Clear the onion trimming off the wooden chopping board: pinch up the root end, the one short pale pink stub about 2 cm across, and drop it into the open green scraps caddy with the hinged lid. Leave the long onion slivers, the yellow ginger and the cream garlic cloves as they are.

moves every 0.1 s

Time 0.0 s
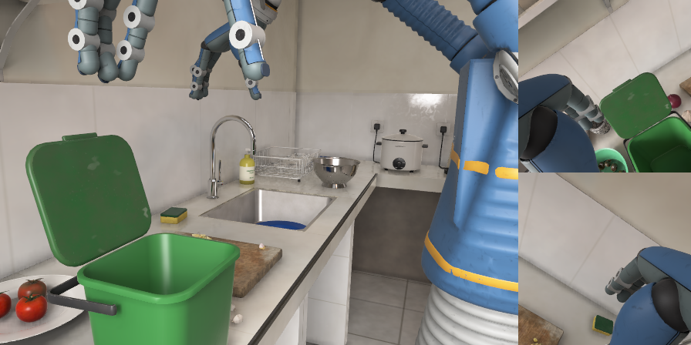C511 R470502536500600500408500539153t526483696i537667699m507668700r478668694e592417588 L471494372500600500592500461153t526517696i537333699m507332700r478331694e553396439

R502498501 L502498501
R502498501 Li499500500m500503500
Li496500500m500531498r500517502
Li493500499m501569477r500566490
Li492500499m503583440r502592454
Li494499499m503557434r504574417
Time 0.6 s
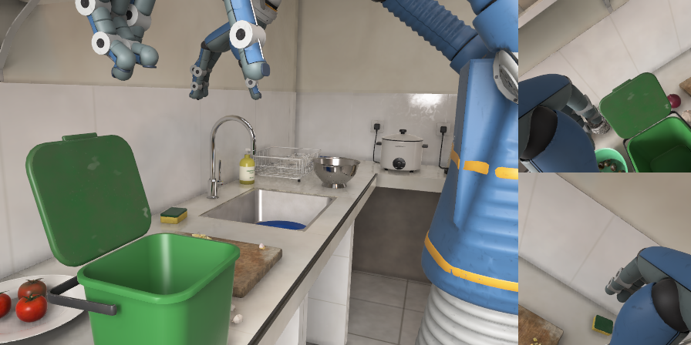C511 R471502536500600500408500539153t526483696i537667699m507668700r478668694e592417588 L471494372500600500592500461121t526517696i530333698m508408670r478404677e553396439

Lm502522456r504531430
Li499500500m501505484r501505465
Lm500501491r500500491
Lt500499500i500501500m500500493
L503500507500502500500t500491502i500509503
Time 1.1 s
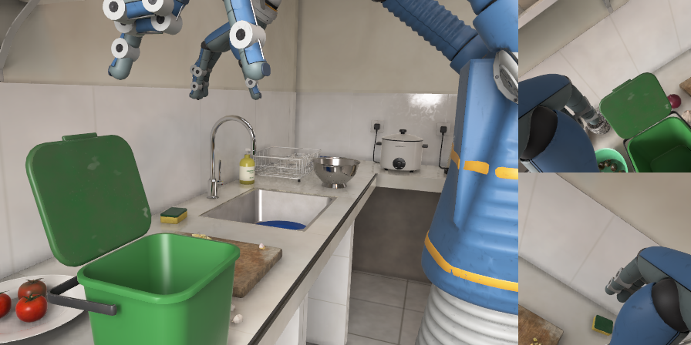C511 R471502536500600500408500539153t526483696i537667699m507668700r478668694e592417588 L471494372500600500592500461110t527518696i527333698m510430621r481435607e553396439

L505502518500505500500t500485502i500513502
L507506534500509500500t500487501i500517501
L509510550500513500500i500511499
L511514560500515500500i499511500
L512516564500517500500i500514500
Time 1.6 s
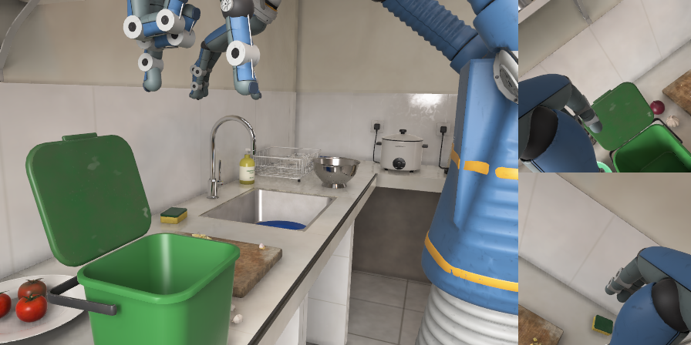C511 R471502536500600500408500539153t526483696i537667699m507668700r478668694e592417588 L473498387500600500586500449082t527500700i527355699m510430620r481436607e557396446

L513518564500517500500t500496498i500514500
L513519564501518500500t500489500i500512500
L512521564501518500500t500488500i500513497
L512522564502518499500t500488500i501512492
L512523563501517499500t500489500i503512483
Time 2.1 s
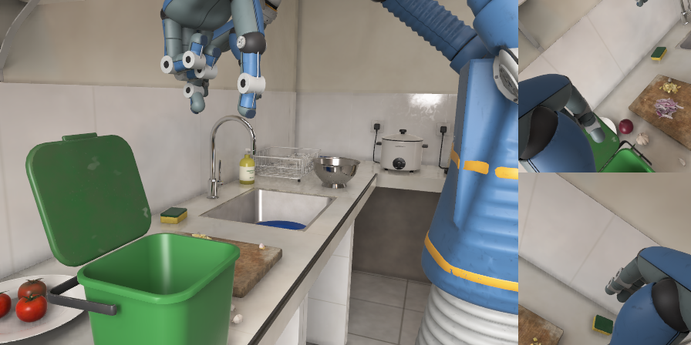C511 R471502536500600500408500539153t526483696i537667699m507668700r478668694e592417588 L478507413499600499571499429058t527488698i527379695m510430620r481436607e562397459

L512524563502517499500t500489500i503511483
L512525562502517500500t500489499i502510489e504503510
L512526562502518500500t501490494i502509496e506496498
L512526561502518500500t502489488i501503499e507490488
L512527561502518500500t502489483i500503500e502493489
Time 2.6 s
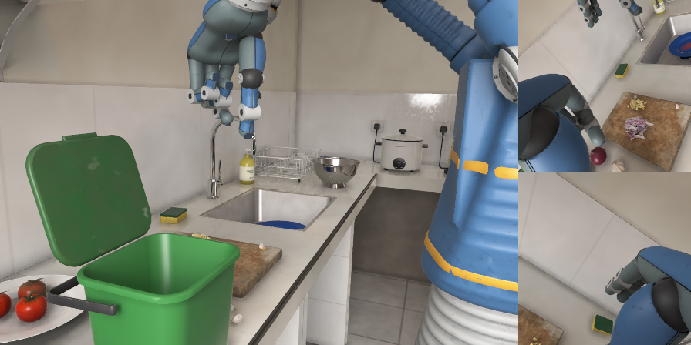C511 R471502536500600500408500539153t526483696i537667699m507668700r478668694e592417588 L482519439501600499551499414031t528470692i531394678m510430619r481436607e566398464

L511528561502517500500t501488484i500502500e498494486
L511529561502517501500t500491491e492498489
L511530561502517501500t500493496e488498484
L511530560502517501500t500504504i500502500r500500499e483504491
L511532559502517501500t501501502i501507498m500500497r500500496e478506487
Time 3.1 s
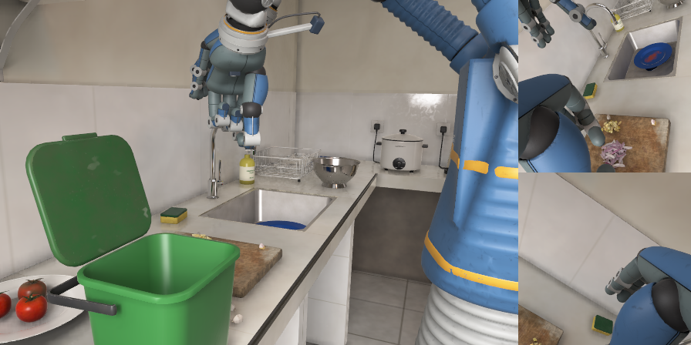C511 R471502536500600500408500539153t526483696i537667699m507668700r478668694e592417588 L487532464501600498528498404018t529457677i531396679m510430619r481435607e566396461

L511533558502517501500t501496499i500501500m501500500r501500500e474510490
L510534557503517501500t500494497m500500501r500500501
L510535556503517501500i499497501m500500502e469521504
L510538555503517501500e464522499
L510540555502517501500e463526501
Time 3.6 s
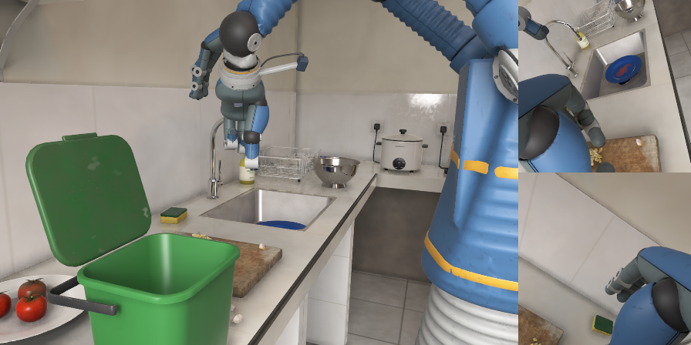C511 R471502536500600500408500539153t526483696i537667699m507668700r478668694e592417588 L491548487501600498502498400014t529454676i531397679m511430619r482435606e558402462

L509541553502517501500
L509543551502517501500
L509545549503517501500e463541517
L509549546503517501500e458542507
L507549539502516501500e458543504
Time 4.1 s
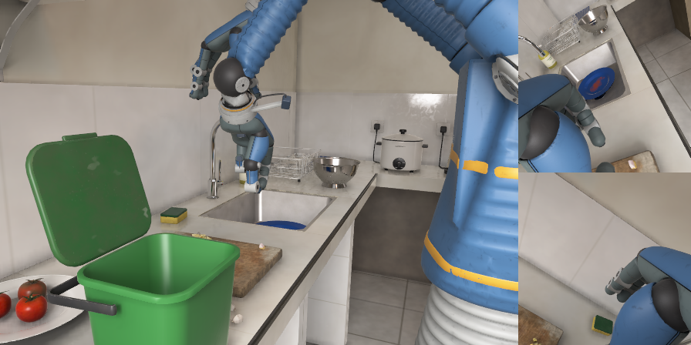C511 R471502536500600500408500539153t526483696i537667699m507668700r478668694e592416588 L495567508501600498477499403014t529454676i531397679m511430620r481435606e545415468

L506548531502514501500
L504541522502512501500
L503534514502509501500
L502523508502506501500
L501512503
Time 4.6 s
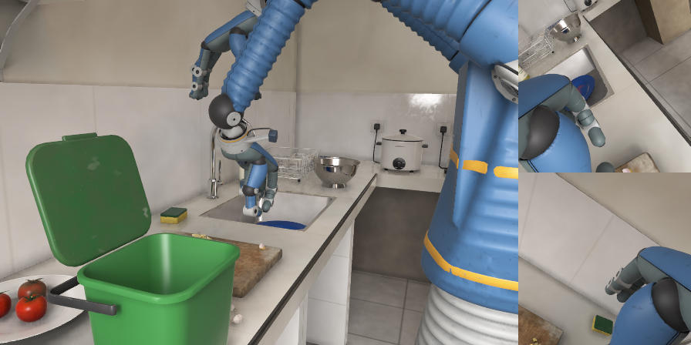C511 R471502536500600500408500539153t526483696i537667699m507668700r478668694e592416588 L496584518501600499460499408014t529453676i531397679m511430620r481435606e535429472

hold
hold
hold
hold
hold
hold
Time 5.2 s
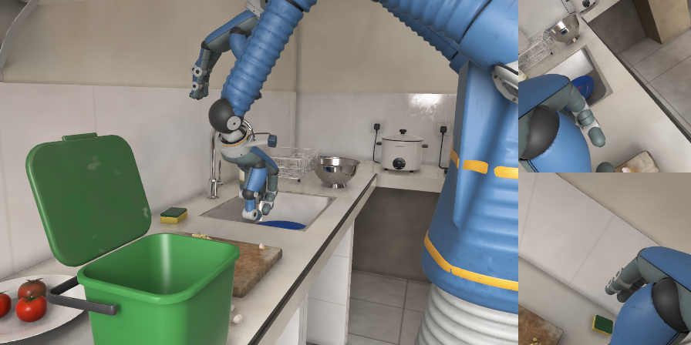C511 R471502536500600500408500539153t526483696i537667699m507668700r478668694e592416588 L496585518501600500459500409014t529454676i531397679m511430620r481435606e534429472

L502498500
L502497500
hold
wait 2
L501500500i500501500
L502509498t500499499
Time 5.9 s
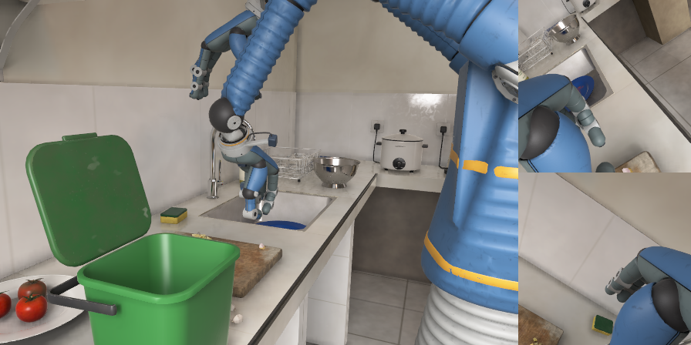C511 R471502536500600500408500539153t526483696i537667699m507668700r478668694e592416588 L496585518501600500459500409014t529453676i531397679m511430620r481435606e534429472

L502520497t501496499i501504499m500500497r500500498
L503531496t500499500i500501500m500501500r500500501
L502537497500500501500t500497499i500504498m500500498r500500498
L502536498t500501500i500501500m500500502r500500501e480532499
L502533499t500498499i500503499m500500498r500500498
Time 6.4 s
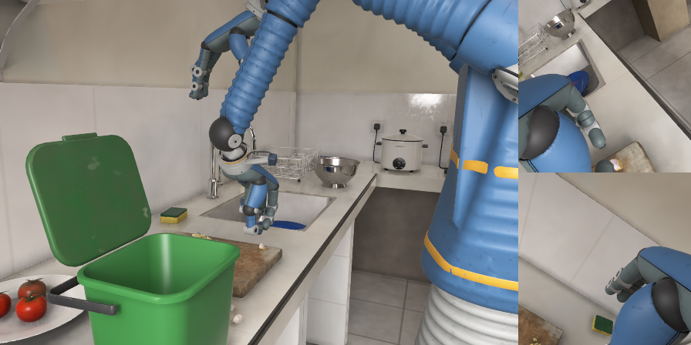C511 R470502536500600500408500539153t526483696i537667699m507668700r478668694e592416588 L497598517501600499459500409009t530450675i532401677m511430618r482435605e529438472

L502526500t500500501i500499501m500500502r500500502
R502498500 L502521500501500501500
L502515500
L501512500
L501507500
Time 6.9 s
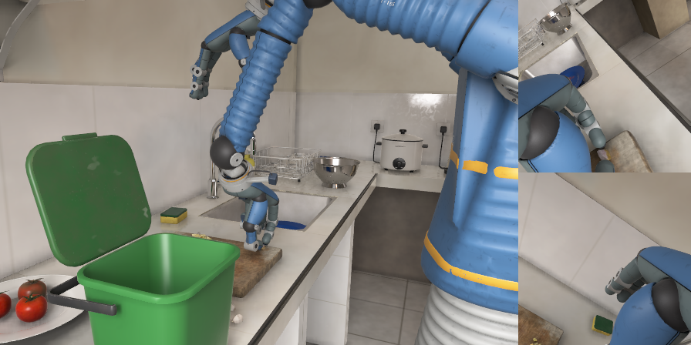C511 R471502536500600500408500539153t526483696i537667699m507668700r478668694e592416588 L497607517500600500459500409009t530450676i532400678m511430620r481435607e525445472

hold
hold
hold
Li499499501
hold
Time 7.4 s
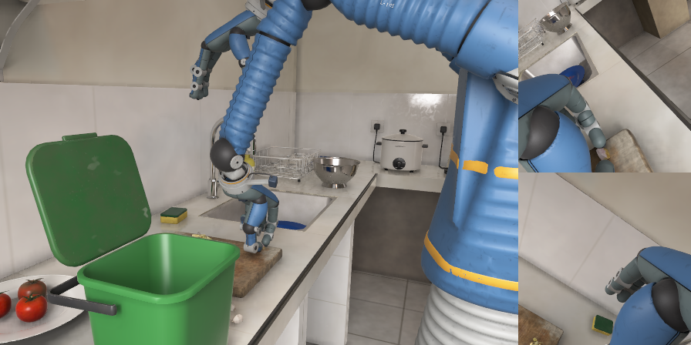C511 R471502536500600500408500539153t526483696i537667699m507668700r478668694e592417588 L497608517500600500459500409009t530450676i532400678m511430620r481435607e524446471

hold
hold
Li500498501
Li499498501
hold
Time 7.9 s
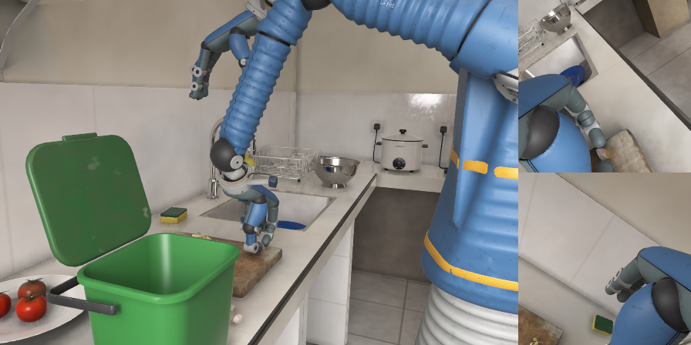C511 R471502536500600500408500539153t526483696i537667699m507668700r478668694e592417588 L497608517500600501459500409009t530450676i532400678m511430620r481435607e524446471

hold
hold
hold
Li499498502
hold
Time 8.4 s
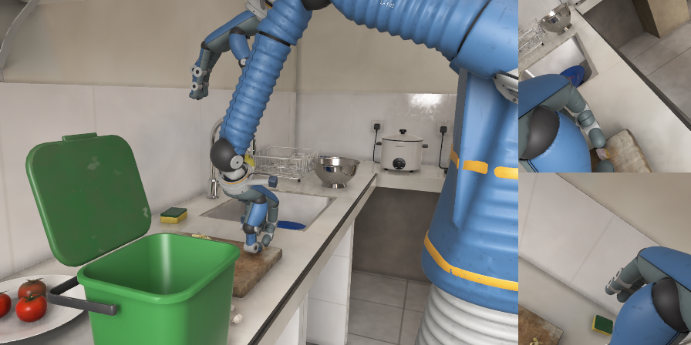C511 R471502536500600500408500539153t526483696i537667699m507668700r478668694e592417588 L497608517500600501459500409009t530450676i532400678m511430620r481435607e524446471

Li499497502
hold
Lt500499500i500499501
L501501500t500495500i501504501
L501502501i501505500
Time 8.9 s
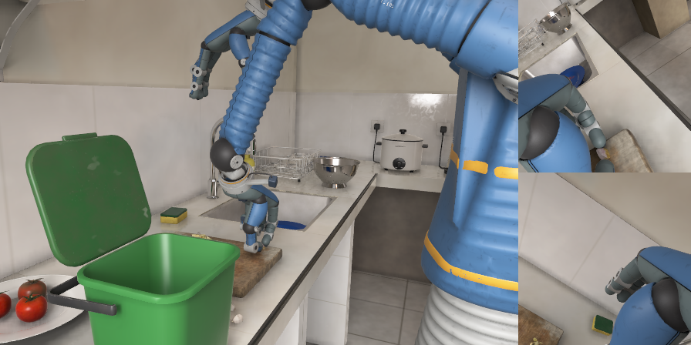C511 R471502536500600500408500539153t526483696i537667699m507668700r478668694e592417588 L497608517500600501459501409007t530449676i532401679m511430620r481435607e524446471

L501503501t500496500i500505500
Lt500498500i500505500
Lt500498500i500504501
Lt499497500i500504501
Lt499497500i500504501
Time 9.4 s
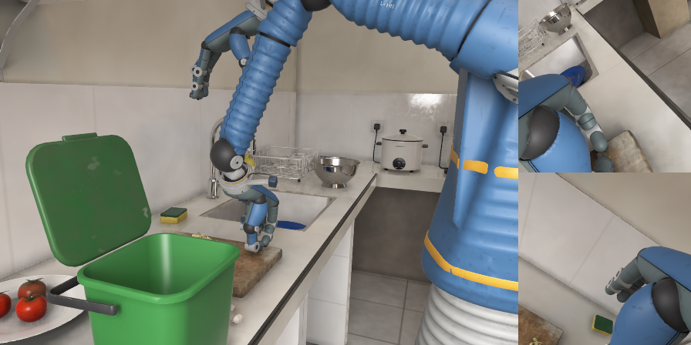C511 R471502536500600500408500539153t526483696i537667699m507668700r478668694e592417588 L497608518500600501459501409000t530444676i533408678m511430620r481435607e524446472

Lt500496500i500504501
Lt501500499i500499500
Lt501498498i500501499m500500497r500500497
Lt501497498m500501495r500500495
Li500502500m500501495r500500495
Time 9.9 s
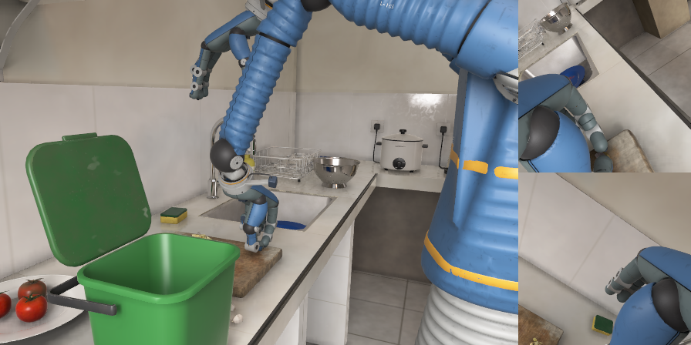C511 R471502536500600500408500539153t526483696i537667699m507668700r478668694e592417588 L497608518500600501459501409000t529443676i533409677m511430617r482435604e524446472

Lm500500495r500500495
Lm500500495r500500495
Lm500500495r500499495
Lm500500495r500499496
Lm500500496r500499496
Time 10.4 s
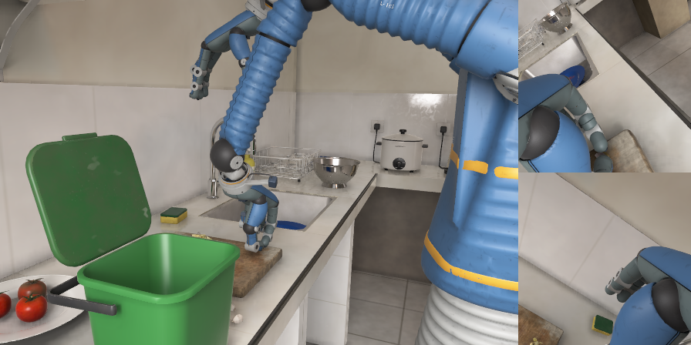C511 R471502536500600500408500539153t526483696i537667699m507668700r478668694e592417588 L497608518500600501459501409000t530443676i533409677m511431608r481434596e524446472

Lm500499496r500498497
hold
hold
L501498498
L501493498
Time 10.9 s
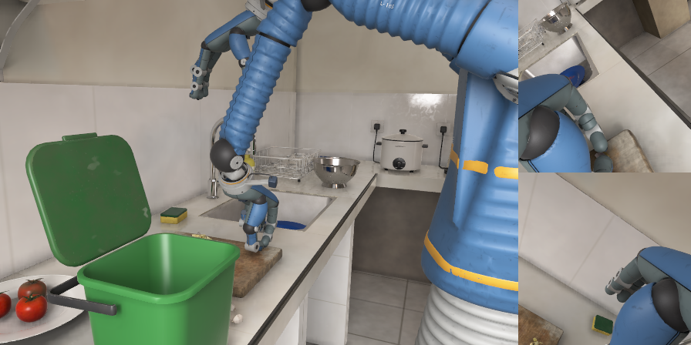C511 R471502536500600500408500539153t526483696i537667699m507668700r478668694e592417588 L497608518500600501459501409000t530443676i533409677m511430605r481433593e524446472

L501488498
L502483500
L502477500t500498499m500499500
L502473501m500499501r500500501
L501470500
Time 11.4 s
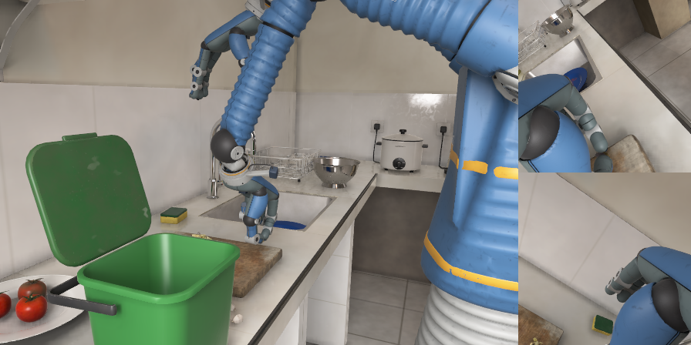C511 R471502536500600500408500539153t526483696i537667699m507668700r478668694e592416588 L497602517499600500459500409000t530443676i533409678m511429605r481432593e527440472

L501470500t500497499i500503499
L501478500
Lm500500499r500500499
L502496500
Lt500498499
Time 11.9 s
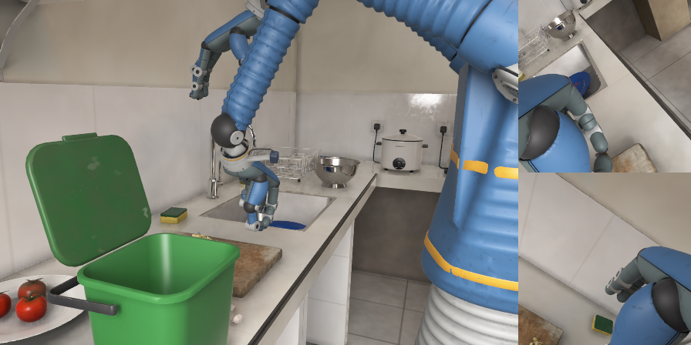C511 R471502536500600500408500539153t526483696i537667699m507668700r478668694e592417588 L497594517500600500459500409000t529443676i533409678m511429605r481432593e531435472

Li500502499m500500501r500500501
Lm500501503r500501503
L500494497m500501504r500501503
L499486492500499500500r500501503e498497494
L496476484500498500500
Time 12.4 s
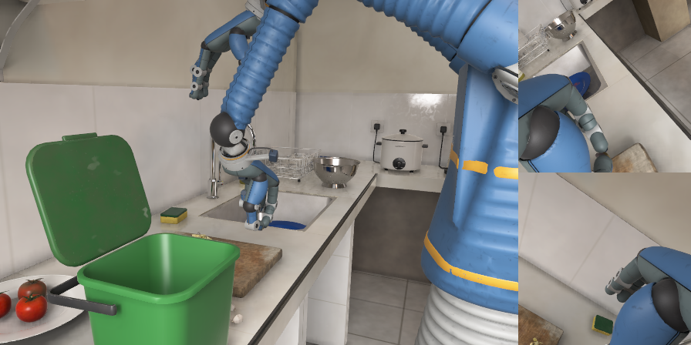C511 R471502536500600500408500539153t526483696i537667699m507668700r478668694e592416588 L496593517500600500459500409000t529443676i533409678m511430608r481434596e531434471

L493466475500497500500
L491460466500497500500
L488455458500497500500
L486454452499496499500m500500501
L484456447499496499500r500500499e503479473
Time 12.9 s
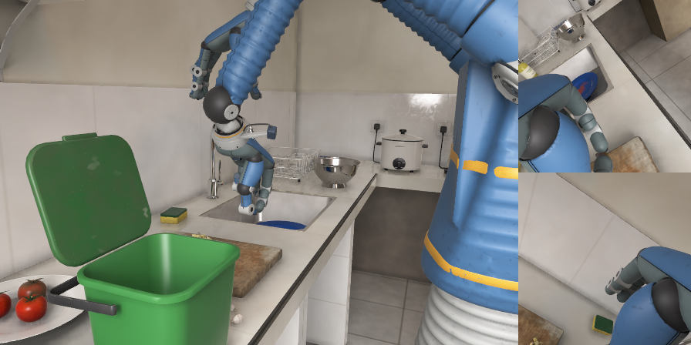C511 R471502536500600500408500539153t526483696i537667699m507668700r478668694e592417588 L492577503499600501464501407000t529443676i533409678m511430609r482434597e535421462

L483460444499496499500i500503499m500499499r500499498e500483471
L483465441499496499500t500497499i501503499m500499497r500499497e498487470
L482469439499496499500m500499497e496491472
L482472437498496499500m500500497r500499498e494494472
L481476436498496499500e492497472
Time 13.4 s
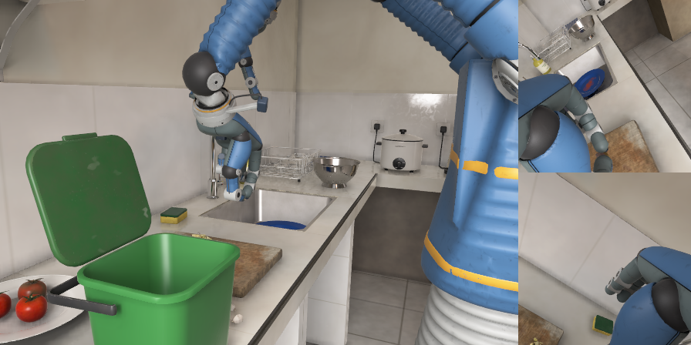C511 R470502536500600500408500539153t526483696i537667699m507668700r478668694e592417588 L485563481499600502469501405000t529443676i533409678m511429606r481433594e536412447

L481479435498496499500e490501471
L481483434498496499500e487505471
L480486433498496499500e485508470
L480490432498496500500e484510470
L480493432498496500500e482514469
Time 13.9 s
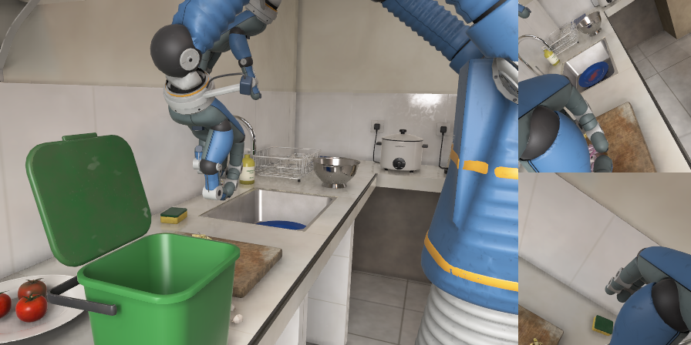C511 R470502536500600500408500539153t526483696i537667699m507668700r478668694e592416588 L475556451500600501475501403000t529443676i533409678m511429604r481432593e533411432

L480496432498496500500e481517468
L479499432498495500500e480520467
L480502432498495500500e479522466
L480504432498496500500e478525466
L481506434498496500500e478527467
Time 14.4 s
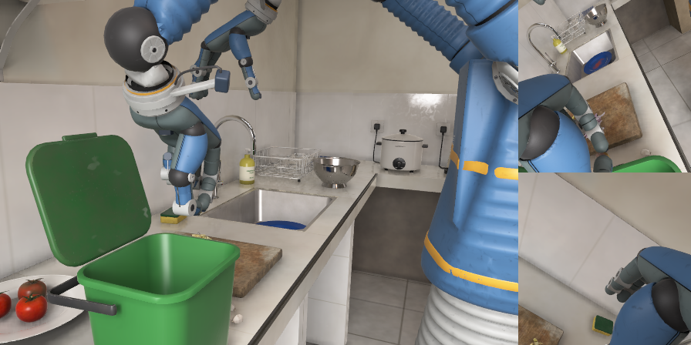C511 R470502536500600500408500539153t526483696i537667699m507668700r478668694e592416588 L466556423500600501481501402000t529443676i533409678m511429604r481432593e527416416

L483508440498496500500e479529469
L486509449
L489509459498497501500
L493506472
L497503484
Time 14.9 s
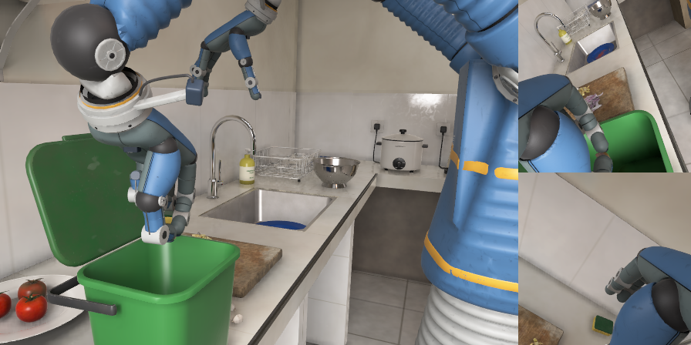C511 R470502536500600500408500539153t526483696i537667699m507668700r478668694e592416589 L459559402501600501486501401000t529443676i533409678m511429604r481432593e521424405

hold
hold
Lt500498500
Li500502499m500500502r500501502
Lt500499499
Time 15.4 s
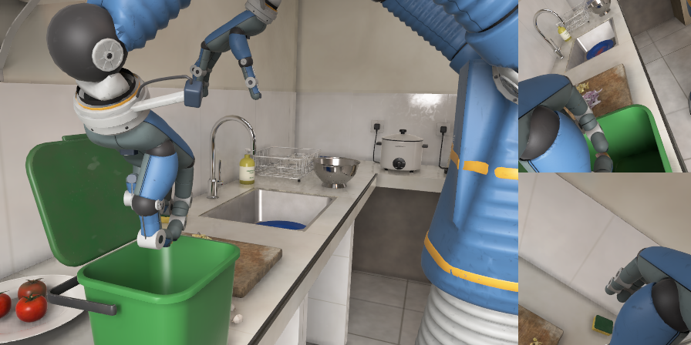C511 R471502536500600500408500539153t526483696i537667699m507668700r478668694e592417589 L459560400500600500486500401000t529443676i533410678m511429605r481432593e521424404

L501497501t500499500i500501500m500500501r500500501
Lt500501500i500499500m500500498r500499498
Lt500502500i500498500
Lt500504500i500496500m500500499r500500499
Lt500508500i499491500m500501505r500501504
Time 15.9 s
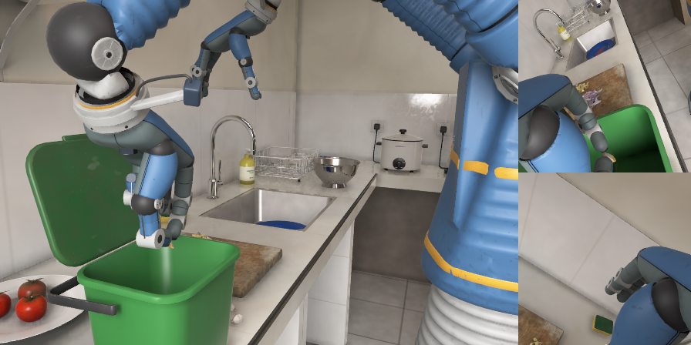C511 R470502536500600500408500539153t526483696i537667699m507668700r478668694e592417589 L458560400500600500486500401001t529445676i533407678m511429604r481432593e521424405

Lt500515501i498484500m500501509r500502508
Lt501513502i498485500m500500510r500501508
Lt500509502m500500508r500502507
Li499497500m499500506r500501505
Lt500501499
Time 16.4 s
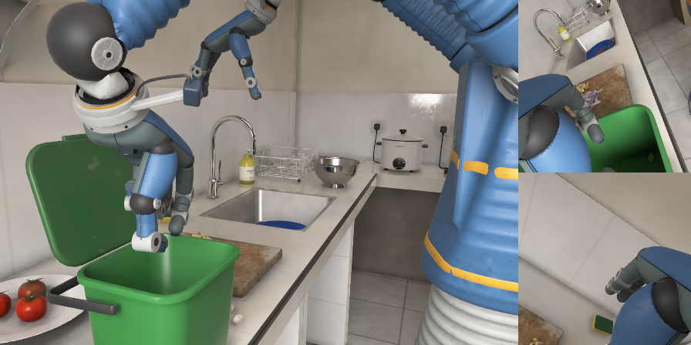C511 R470502536500600500408500539153t526483696i537667699m507668700r478668694e592417589 L458560400500600500486500401025t529461678i531390678m511430617r482435604e521424405

L502497500t501499498r500500502
L502496500
L502491500t500499499
L502485501
L503474500
